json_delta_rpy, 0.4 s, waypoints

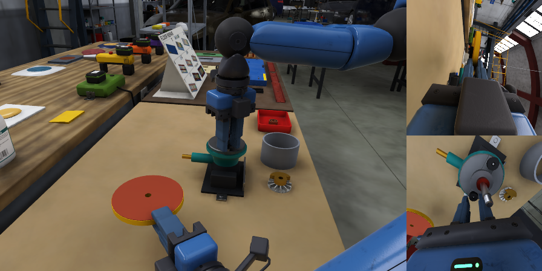R 495 -15 121, 0 0 -100, -60 -80 0, 24. L 523 230 95, 80 -59 0, 0 0 100, 10. Base. Camera 336 523 416, 34 -83 -44, -92 -39 1

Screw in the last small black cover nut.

{"right": {"position": {"x": 0.1, "y": -0.1, "z": 0.3}, "rotation": {"roll": 0.0, "pitch": 0.0, "yaw": 4.5}, "grip": 0.13}, "left": {"position": {"x": 0.2, "y": -0.2, "z": 0.6}, "rotation": {"roll": -0.1, "pitch": -0.1, "yaw": 0.0}, "grip": 0.00}, "base": {"forward": -0.4, "left": 0.3, "turn_left": 0.0}}
